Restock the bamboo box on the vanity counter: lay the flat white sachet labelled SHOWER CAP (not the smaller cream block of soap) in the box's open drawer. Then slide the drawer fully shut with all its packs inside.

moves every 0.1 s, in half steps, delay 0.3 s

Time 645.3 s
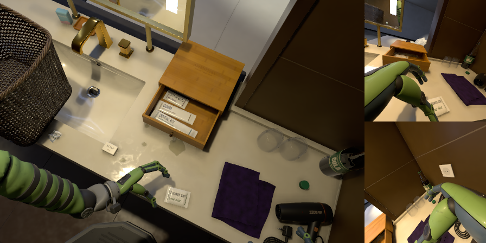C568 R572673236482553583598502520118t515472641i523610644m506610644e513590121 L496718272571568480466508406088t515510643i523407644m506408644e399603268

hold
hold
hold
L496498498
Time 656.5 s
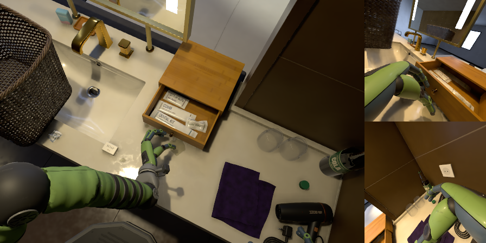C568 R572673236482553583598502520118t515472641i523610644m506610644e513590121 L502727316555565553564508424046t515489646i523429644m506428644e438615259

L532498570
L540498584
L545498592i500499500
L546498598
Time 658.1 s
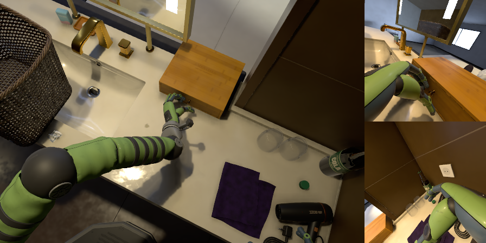C568 R572673236482553583598502520118t515472641i523610644m506610644e513590121 L520727354555564553564509424045t515489646i522431643m506428644e443633270

Li502494502
L498498500
L490494483i502494501
L479490459i502493501
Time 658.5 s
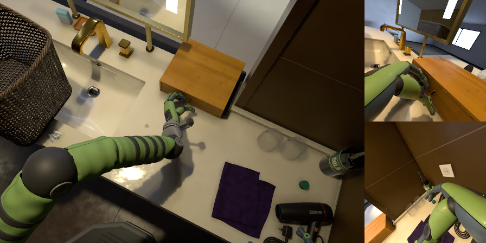C568 R572673236482553583598502520118t515472641i523610644m506610644e513590121 L520727354555564553564509424045t515489646i523431644m506428644e443633270

L464476431
L455460410i499501500
L451440403i498504499
L455428410i499504499
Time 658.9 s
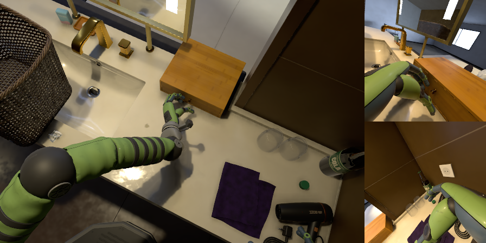C568 R572674236482553583598502520118t515472641i523610644m506610644e513590121 L519727352555564553564509424048t515489646i525424645m506428644e442632270

L461430427
L471440442i500501500
L480458463
hold
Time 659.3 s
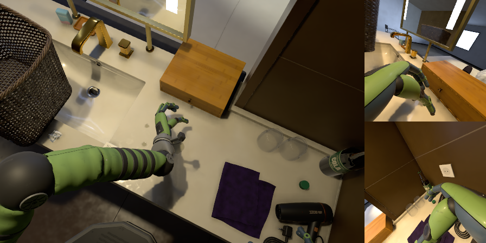C568 R572673236482553583598502520118t515472641i523610644m506610644e513590121 L513720340555564553564509423047t515489646i523428644m506428644e437620265

hold
hold
hold
hold
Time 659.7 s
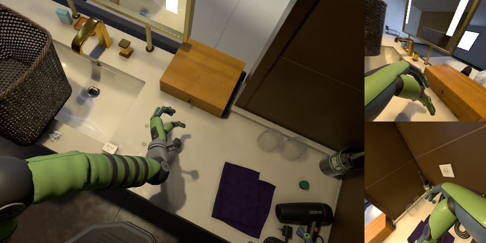C568 R572674236482553583598502520118t515472641i523610644m506610644e513590121 L510712332555564553564509423046t515489646i523428644m506428644e433613260

hold
hold
hold
hold
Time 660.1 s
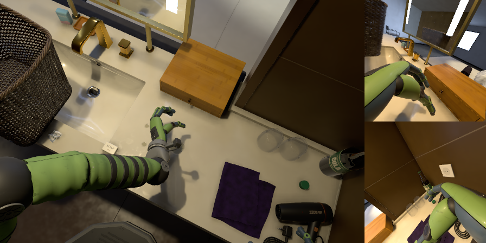C568 R572674236482553583598502520118t515472641i523610644m506610644e513590121 L510712332555564553564509423046t515489646i523428644m506428644e433613260

hold
hold
hold
hold
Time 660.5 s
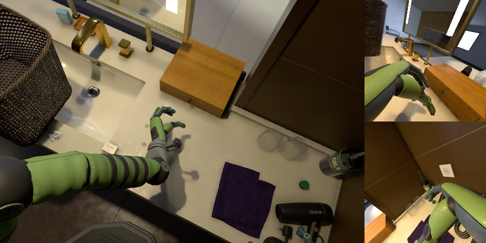C568 R572674236482553583598502520118t515472641i523610644m506610644e513590121 L510712332555564553564509423046t515489646i523428644m506428644e433613260

hold
hold
hold
hold
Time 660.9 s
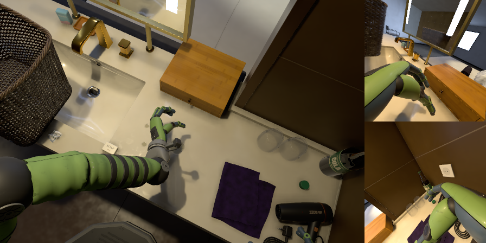C568 R572673236482553583598502520118t515472641i523610644m506610644e513590121 L510712332555564553564509423046t515489646i523428644m506428644e433613260

hold
hold
hold
hold
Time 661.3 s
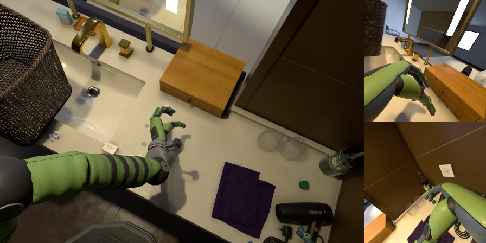C568 R572673236482553583598502520118t515472641i523610644m506610644e513590121 L510712332555564553564509423046t515489646i523428644m506428644e433613260

done
